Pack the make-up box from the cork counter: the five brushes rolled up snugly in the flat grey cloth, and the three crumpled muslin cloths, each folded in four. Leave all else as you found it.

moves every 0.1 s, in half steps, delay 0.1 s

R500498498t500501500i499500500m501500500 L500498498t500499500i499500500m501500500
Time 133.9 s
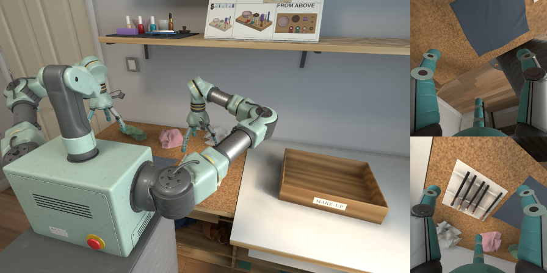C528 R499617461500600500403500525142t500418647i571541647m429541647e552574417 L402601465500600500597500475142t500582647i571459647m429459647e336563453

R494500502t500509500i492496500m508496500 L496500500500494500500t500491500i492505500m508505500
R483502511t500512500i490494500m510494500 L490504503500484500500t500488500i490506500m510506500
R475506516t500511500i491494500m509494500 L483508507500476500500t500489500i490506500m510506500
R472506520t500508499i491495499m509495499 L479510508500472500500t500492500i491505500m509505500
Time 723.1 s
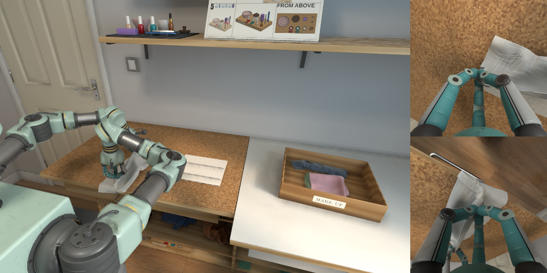C528 R410650445489598514404486524000t500490645i505503643m494505644e477610406 L421650495524593527548513413000t500504647i505495649m492496648e349590437

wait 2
R502498498 L502496496
R502498498498500500500
hold
R502498496
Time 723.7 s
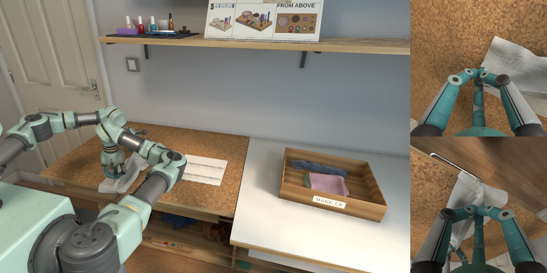C528 R411650445489598514404486524000t500490645i505503643m494505644e478610406 L421650494524593527548513413000t500504647i505495649m492496648e349590437

hold
hold
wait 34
R488500501498500494500 L490502499498500494500
R476502504497498486500 L480506503497502486500
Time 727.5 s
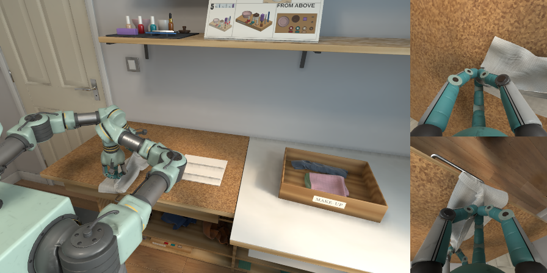C528 R411650445489599513404486524000t500490645i505503643m494505644e478610406 L421650494524593527548513413000t500504647i505495649m492496648e350590437

R467504506496498480500 L469508506496504480500
R465504505496498478500 L467508506496504478500
R470504504496498480500 L469508506496504480500
R474504504496496480500 L476508502496504480500
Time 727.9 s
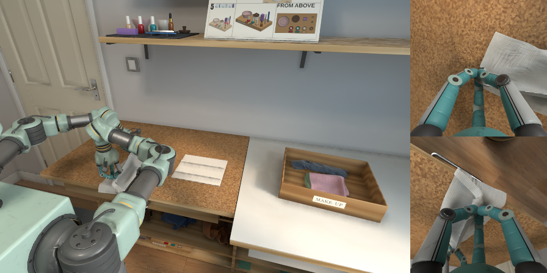C528 R406652446501599510403498523000t500490645i505503643m494505644e469606409 L417652496535591524547505412000t500504647i505495649m492496648e342594438

R478506502495496482500 L480508503495502482500
R478506502497498484500 L480508503495502484500
R480506503497498486500 L480508503497502486500
R480506503497498486500 L482508503497502488500
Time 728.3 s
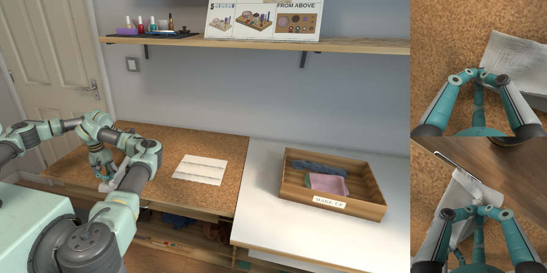C528 R401653447512599507403511521000t500490645i505503643m494505644e456601410 L413654497546586520545497411000t500504647i505495649m492496648e333600437

R482506503495498484500 L484508503497502488500
R484508501495498484500 L486508503495502488500
R486508503495498486500 L486508501495502486500
R488508501497498486500 L488508501497502488500
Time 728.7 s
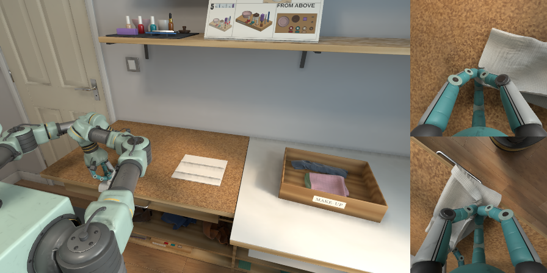C528 R399655447521598505404519520000t500490645i505503643m494505644e449599410 L410655498552584518544492411000t500504647i505495649m492496648e330603437

L492506499499502492500
L498500498
hold
hold
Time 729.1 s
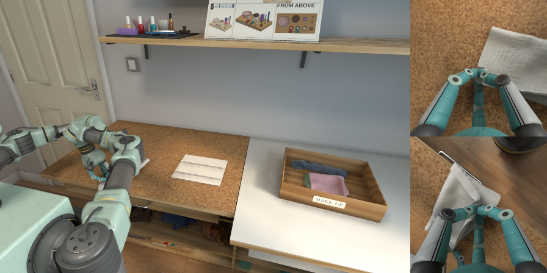C528 R397656448526597504405525519000t500490645i505503643m494505644e443598410 L409657498556581516543489410000t500504647i505495649m492496648e328606436

hold
R500498498
L502498496
hold
hold
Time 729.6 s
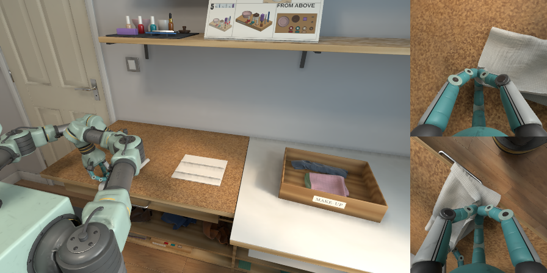C528 R397656448526597504405525519000t500490645i505503643m494505644e443598410 L409657498556581516543489410000t500504647i505495649m492496648e328606436

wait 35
Rt500508496i494496496 Lt500488493
Rt500502499i500500499m502498498 L500496496t500496496i491507492m510505492
Rt500491501i511506502m491504501 Lt500511499i505499496m497498496
Rt500485501i517510503m484508502 Lt500515500i514494498m489493498
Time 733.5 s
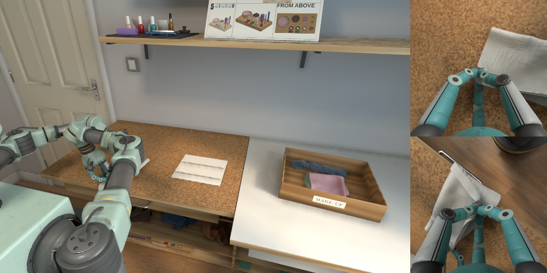C528 R397656448526597504405525519000t500490645i505503643m494505644e443598410 L409657498556581516543489410000t500504647i505495649m492496648e328606436

Rt500485501i515509503 Lt500517501i515493499m488492500
Lt500512500i511494501
Lt500506500m496497501
Lt500501500i501499500
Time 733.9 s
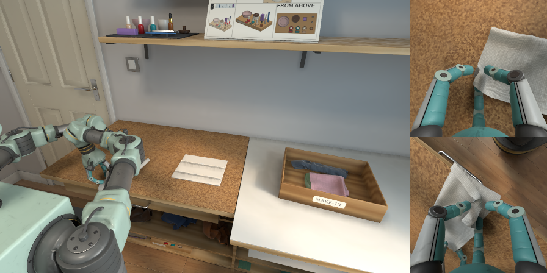C528 R397656448526597504405525519034t500474646i521512646m479512646e443598410 L409657498556581516543489410029t500523646i520489646m480489647e328606436

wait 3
R500496498 L500494498
hold
hold
R500494496 L500494496
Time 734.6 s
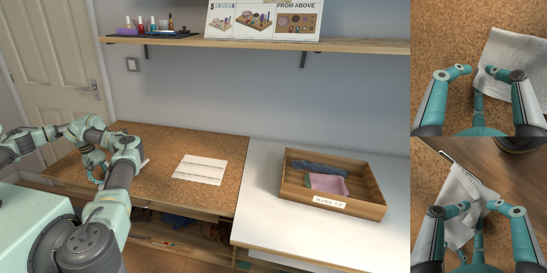C528 R397656448526597504405525519036t500474646i522513646m478513646e443598410 L409656498556581516543489410030t500523647i520488646m480488647e328606436

L500492496
L498492496
R500494498 L498492498
Rt500497500i503502500m497502500 L498492498t500503500i503499500m498499500
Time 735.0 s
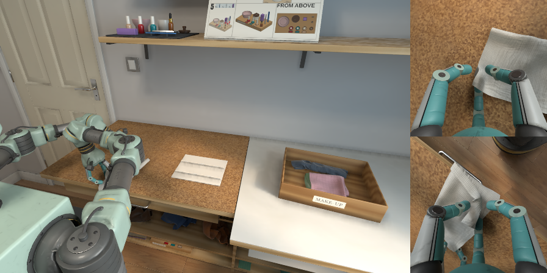C528 R397655448526597504405525519036t500474646i522513646m478513646e443598410 L409656498556581516543489410030t500523647i520488646m480488647e328606436

R498490498 L496488500
R496486498 L492486499m498499500
R492480497 L488480501
R492474497 L484476501
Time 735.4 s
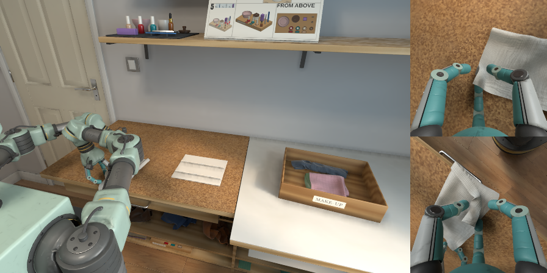C528 R396653448526597504405525519042t500471646i525514647m475515646e442596410 L407654498556581516543488410035t500526647i523487646m478487647e327605436

R492470497 L482472501
R494466496500500502500t500496500i504502500m497502500 L478470502t500505500i504497500m496497500
R498462494501498508500 L476464500t500507500i506496500m494496500
R503456492503496514500 L474460500498500500500t500506500
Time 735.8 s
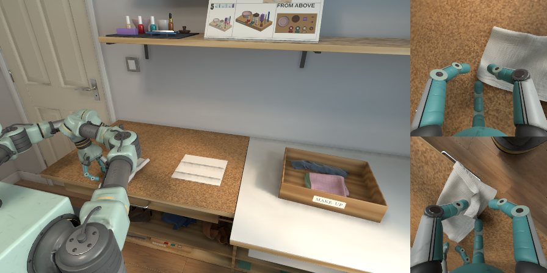C528 R395648448524597504405523518048t500468646i528516647m473516646e441593409 L403649499556581516543489410043t500530647i526485646m475485647e324602435

R509452489504496520500 L470452496
R511446485506496523500m499500500 L467444491
R513440483506496523500 L461438489
R513438483504496520500 L459438489
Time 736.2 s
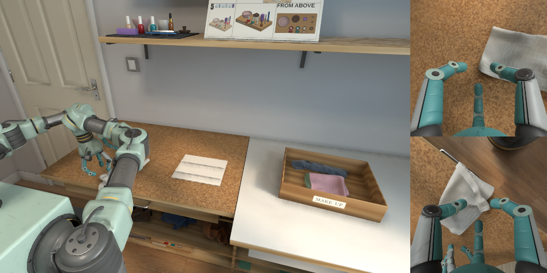C528 R396641446514599507402512517050t500467646i529516647m472516646e448591410 L399642499556581516543488410049t500533647i528484646m472483647e322599435

R509456487503496512500 L471456490
R505478492502498506500
R502494496
hold
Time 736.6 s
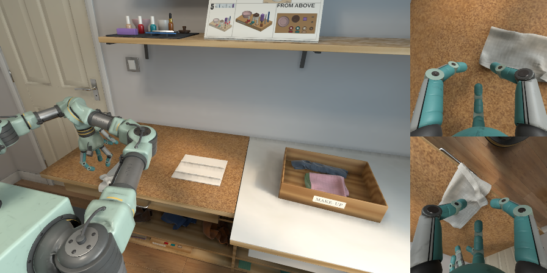C528 R397634445506599510401505515050t500467646i529517647m472516646e455589409 L394635498556581516543488410050t500533647i529484646m472483647e317595433

hold
R515498489502486500500t500498500i502501500m498502500 L496496496496496502500m501501500
R528498480504470500500 L488494493490490501500t500496499i495503499m505504498
R538498475506458500500m498501500 L483496491486486503500t500498500i498501500m502501500
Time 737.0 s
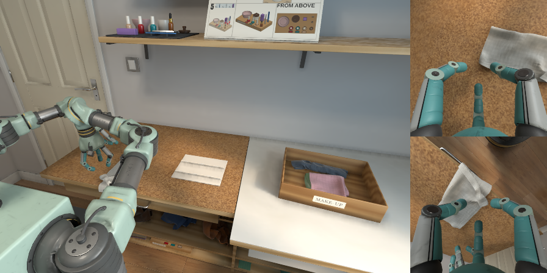C528 R398634444506599510401505511052t500466646i530517647m471517646e456589409 L393636498556582515544487411049t500533647i528484646m472484647e317594433

R542496473506456502500 L481496489484484503500t500496499i496502499m505503499
R540496475506456502500 L481498489484484503500t500500501i500500501m499499501
R540496475504456500500 L481498489484486503500
R536498477504456500500e553512490 L483498489484486503500
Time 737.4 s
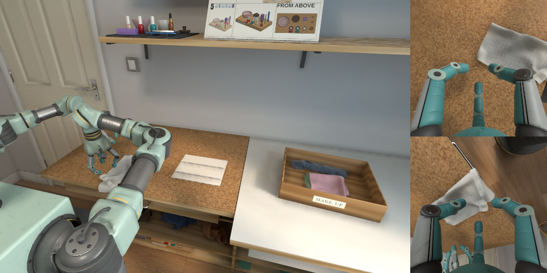C528 R404634440501599515401504485055t500465646i531518647m469518646e467589408 L390635496553584512552479417042t500530646i526485646m475486646e316593433

R536498477506456500500 L483496489484486503500
R536498479506456500500 L483496487486484503500
R536498479506456500500 L485496485486484503500
R534498478506456500500 L485496485484486503500
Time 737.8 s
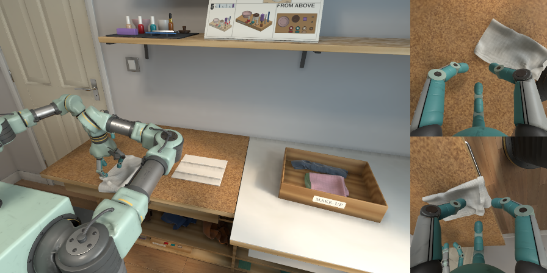C528 R410634437497598518409505459055t500465646i531518647m469518646e477591406 L386636495551585509559472425044t500530647i526485647m474485647e315592432

R532498478506456502500 L487496485484486503500
R530498480506456502500 L487498485484486503500
R527498482504458500500 L489498483484486503500
R525496482506458500500 L489498483484486503500
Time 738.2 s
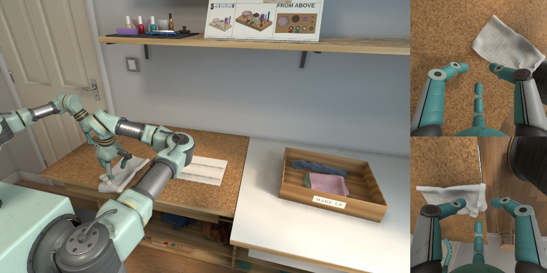C528 R416635434491598520423506437055t500465646i531518647m469518646e486592403 L384636492549587505566466433044t500530647i526485647m474485647e314591432

R523496484506456500500 L491496481484484503500
R523496484506456500500 L491496481484484505500
R521498486506456500500t500496500i503502500m497502500 L494496479484484505500t500498499i498501499m501501499
R519498485510458499500 L496498480484484505500t500495498i494504498m506504498
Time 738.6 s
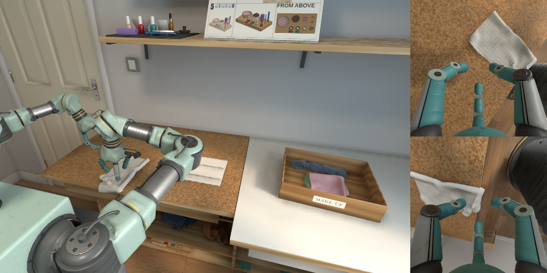C528 R420634431485597520445509417056t500464646i531518647m469518646e494592399 L382636489547588500574461445044t500530647i526485647m474485647e314590431

R517500485514462499500 L496500478482484503500t500499500i499501500m501501500
R517500485516464497500 L496500478480482503500t500497499i496502499m504502499
R517500485518464497500 L496500478480482503500t500501501i501499501m499499501
R517500485518464495500 L496502476480480504500
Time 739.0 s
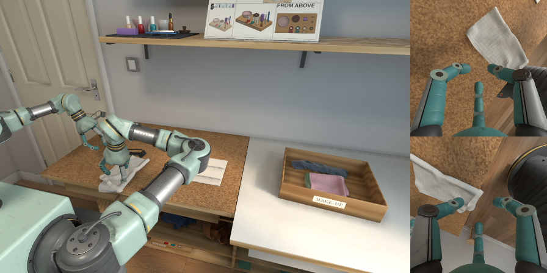C528 R423635429481595525466517408062t500461646i534519647m466519646e500593396 L381636486546589494579456458036t500527646i522487646m478487646e313590431

R515502487518462495500 L496502476480480504500
R515504487518464495500 L494504473480480504500
R515504487518464497500 L494504473480482504500
R515506487518464497500 L494506471480482504500m499500500
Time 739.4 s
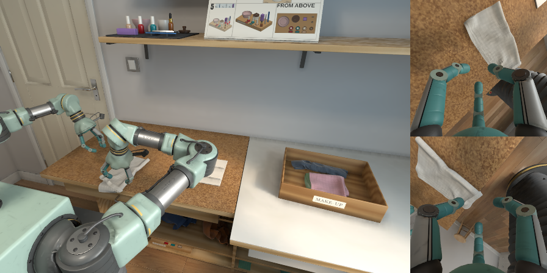C528 R425635428478593530485527405062t500461646i534519647m466519646e504593393 L380637482545589490584454471039t500528647i523486647m476486647e312590431

R513506487518462495500 L496506472480482503500i501500500
R513506487518462495500 L496506474480480503500
R511506489516466495500 L496506476480482503500
R509504491512476499500 L495504482486488503500
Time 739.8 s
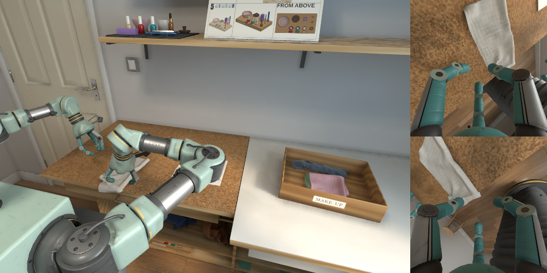C528 R427637426472589535509539408062t500461646i534519647m466519646e510596389 L379639477544588483588453489040t500528647i524486647m476486647e311591430

hold
L500498494
R500496498500500500500
hold
R500498498500498500500 L500496496500498500500
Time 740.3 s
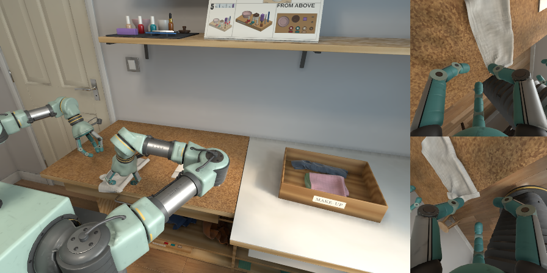C528 R427637425470588536514541410062t500461646i534519647m466519646e512597387 L378639476544588481588454492040t500528647i524486647m476486647e310591430

R504502496506488498500 L499500490494494502500
R507506492512476497500 L497504482488486503500
R509508491516468495500 L496508478482482503500
R509508491518464495500 L494508475480480503500
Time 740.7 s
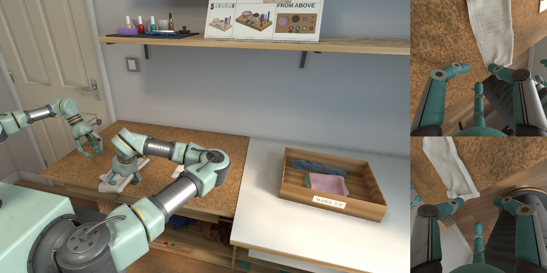C528 R428638425469588537520544412062t500461646i534519647m466519646e513597386 L378640475544587480589454497040t500528647i524486647m476486647e310591430

R509508493518462497500 L494508475480482503500
R506508494518462497500 L496508478480482504500
R506508494518464497500 L498510478482484505500
R504508496518464495500 L502510478484486503500
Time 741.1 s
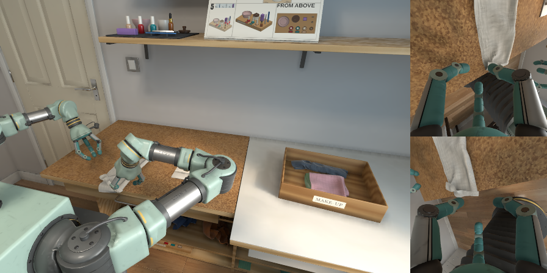C528 R429640424462584538542553426062t500461646i534519647m466519646e518601381 L377642471545585474589457514040t500528647i524486647m476486647e308593429

R502508496523464494500 L504512476488488501500
R500510496525464492500 L508512475488488501500
R500512498529466492500 L514516475488490503500
R502512500529466492500 L518516473488490503500
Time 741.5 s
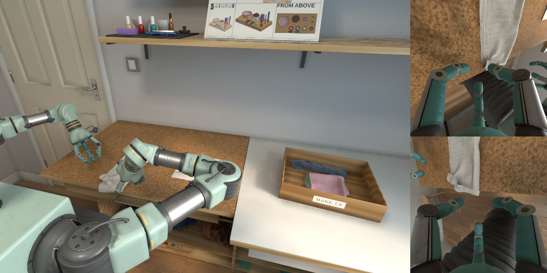C528 R429641424457581540556559442062t500461646i534519647m466519646e520602379 L378644467546584471588459523040t500528647i524486647m476486647e306595429

R502512500529466492500 L522516474490490501500
R504514500529466492500 L522516474490488501500
R502516500529466492500 L522518476488488501500
R502516500529466490500 L522516476488490503500
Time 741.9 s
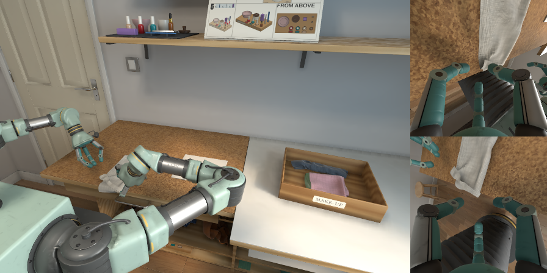C528 R429644424452576544569564466062t500461646i534519647m466519646e523605375 L381647463547582468587462532040t500528647i524486647m476486647e306598429

R502516500529466490500 L522514478488490503500
R502516500529466490500 L522514480488490501500
R502516502531466492500 L519512481488488501500
R502516502529466492500 L517510483490490501500
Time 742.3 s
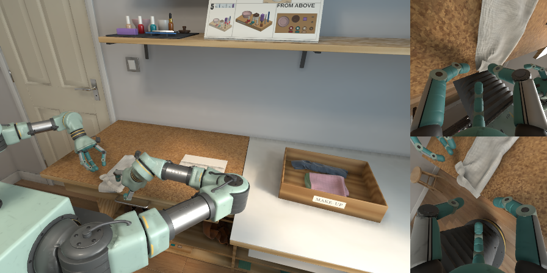C528 R429647425446570547578563496062t500461646i534519647m466519646e526609370 L385651459549580464585467541040t500528647i524486647m476486647e307601429

R502518502529466492500 L513508487494492502500
R504516502529468492500 L511508489
R502516502527472492500 L509506491
R498516502523478494500 L509506491
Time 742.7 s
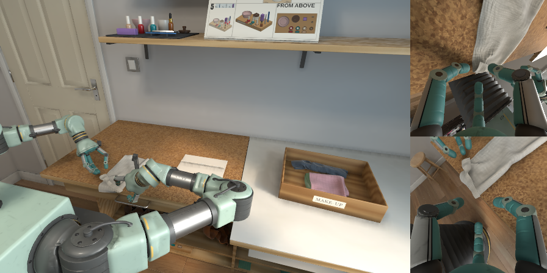C528 R430650426440565547579557522062t500461646i534519647m466519646e528612367 L388653457549579464583469546040t500528647i524486647m476486647e307603429

R494516502521484494500 L509504491
R492518503521486494500 L509504491
R490518503521486494500 L509504491
R488518505521486494500 L507504492
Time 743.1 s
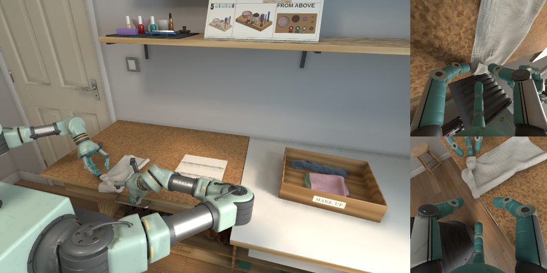C528 R429653427437561548578550538062t500461646i534519647m466519646e528615366 L389654456550579464583469546040t500528647i524486647m476486647e308603430

R488518505519486493500 L506502494
R486516505518486495500 L504500496
R490510501512490497500
R494504500
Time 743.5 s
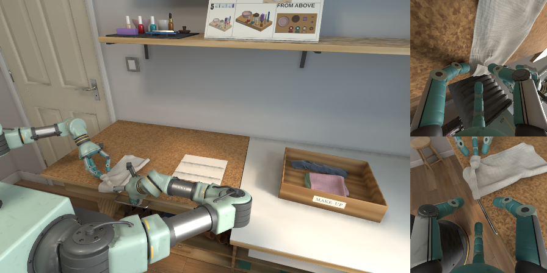C528 R427657428435558550576542550062t500461646i534519647m466519646e527618367 L390655455550579464583469546040t500528647i524486647m476486647e308604430

hold
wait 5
L498498498
hold
hold
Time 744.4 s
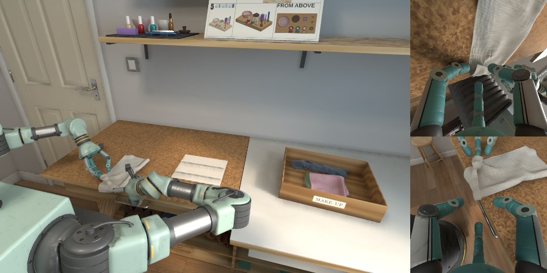C528 R426657428435557550575541551062t500461646i534519647m466519646e527618367 L390655455550579464583469546040t500528647i524486647m476486647e308604430

hold
L511498491
L519498485
L523498482
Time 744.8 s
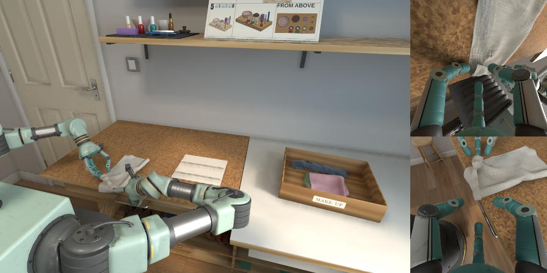C528 R426657428435557550575541551062t500461646i534519647m466519646e527618367 L391655454550579464583469546040t500528647i524486647m476486647e308604430

L521498482
L519498485
L515498487
L511498491
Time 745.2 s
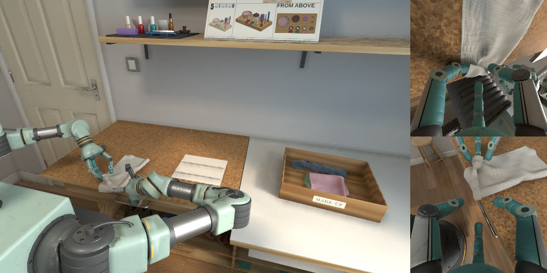C528 R426657428435557550575541551062t500461646i534519647m466519646e527618367 L395655452550579464583469546040t500528647i524486647m476486647e310605430

Lt500499500i499500500m501500500
Lt500496498i495503498m505503498
L498500500t500496500i497502500m503502500
L496500500t500498499i497501499m502501499
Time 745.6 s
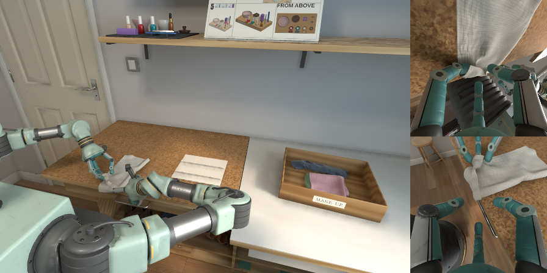C528 R426657428435557550575541551062t500461646i534519647m466519646e527618367 L396655452550579464583469546035t500526646i522488646m478488646e310605430

L494500502t500495499i494503498m506503498
L494500502t500496500i497502500m503502500
L494500502i498501501m502501501
L496500502t500498501i499501501m501501501
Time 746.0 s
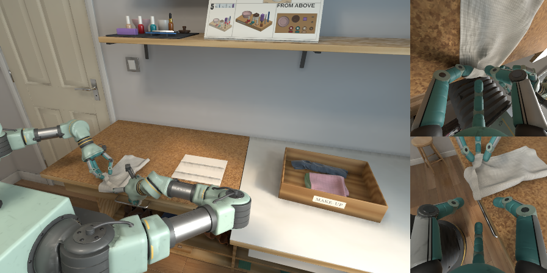C528 R426657428435557550575541551062t500461646i534519647m466519646e527618367 L395655452550579464583469546026t500521646i518490646m482490646e310605430

L496500502t500497501i497502501m503501501
L496500500t500496500i496502500m503502500
L496500500t500495500i496502500m504502500
L494500500t500495500i496502500m504502500
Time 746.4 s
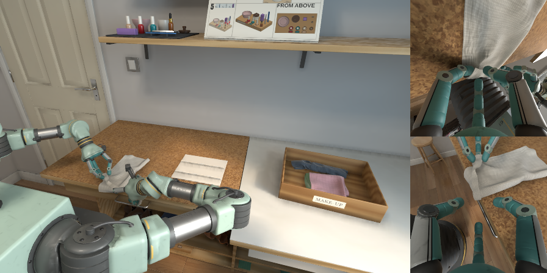C528 R426657428435557550575541551062t500461646i534519647m466519646e527618367 L394656453550579464583469546018t500517646i514492646m485491646e309605430

L494500502t500496500i496502500m504502500
L496500502t500495500i496502500m504502500
L496500502t500495500i496503500m504503500
Lt500495500i496503500m504503500
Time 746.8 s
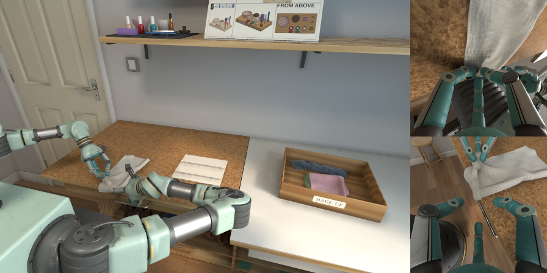C528 R426657428435557550575541551062t500461646i534519647m466519646e527618367 L393656453550579464583469546009t500511647i511494647m489493647e309605430

Lt500495500i495503500m504503500
Lt500495500i495503500m505502500
Lt500494499i494503499m505502499
Lt500493499i492504498m506503499
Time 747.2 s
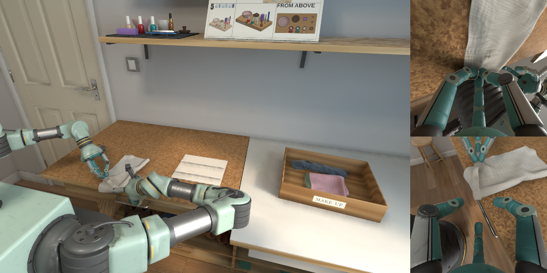C528 R426657428435557550575541551062t500461646i534519647m466519646e527618367 L393657453550579464583469546002t500507648i509495649m492496648e309605430

Lt500493499i496502498m507503499
Lt500496498i494504497m504502498
Lt500491495i487508493m510506494
Lt500487492i481512489m515509490
Lt500484491i478513486m518510488
Li478513487
hold
L500494496506506496500
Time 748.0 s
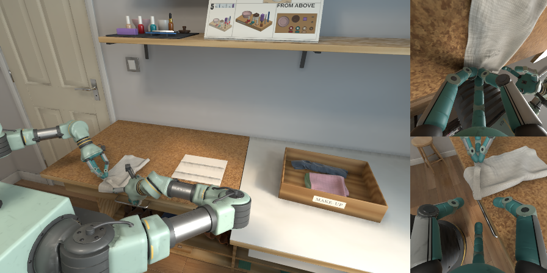C528 R426657428435557550575541551062t500461646i534519647m466519646e527618367 L393657454550579464583469546000t500506648i509494650m493497648e309605430

L498490494513516489500
L497486492521522484500
L497484490523526482500
L497486490525526482500
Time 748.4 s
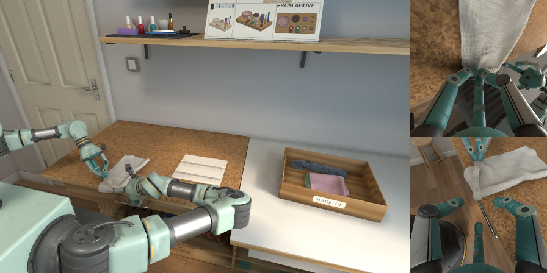C528 R426657428435557550575541551062t500461646i534519647m466519646e527618367 L392655453552579466585458533000t500506648i508494650m493497648e306605429

L497486490526528480500
L497490490526526480500
L497490490526526480500
L497492488525526482500
